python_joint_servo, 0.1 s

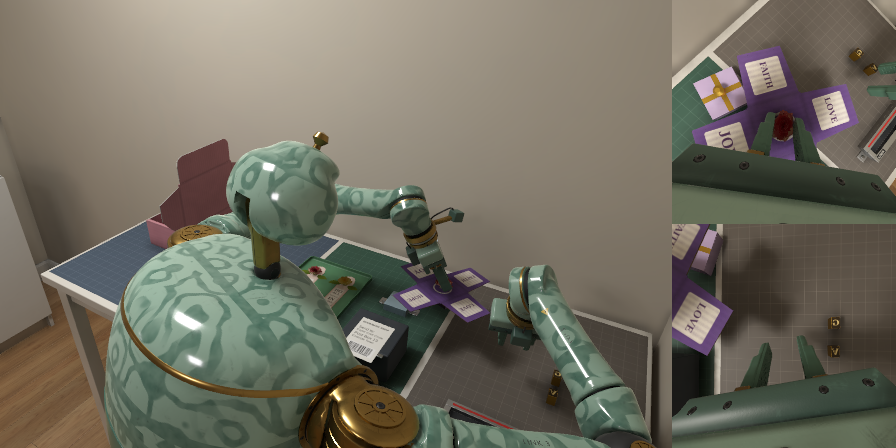R joints 88 43 -71 108 -138 97 -2, 563 -146 109, 35 23 -91, 57 -82 1, 36. L joints 97 29 -77 102 -135 94 8, 569 47 140, 36 -29 -89, -60 -80 1, 26. Torso joints 247. Base. Camera -163 -506 779, 53 69 -49, 80 -61 1
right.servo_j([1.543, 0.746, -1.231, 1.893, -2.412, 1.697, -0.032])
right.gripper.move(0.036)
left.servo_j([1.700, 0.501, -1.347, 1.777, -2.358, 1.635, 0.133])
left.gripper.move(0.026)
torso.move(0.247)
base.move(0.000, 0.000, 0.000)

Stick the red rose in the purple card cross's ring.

right.servo_j([1.542, 0.687, -1.221, 1.741, -2.334, 1.597, -0.233])
right.gripper.move(0.015)
left.servo_j([1.646, 0.394, -1.366, 1.607, -2.360, 1.535, 0.052])
left.gripper.move(0.022)
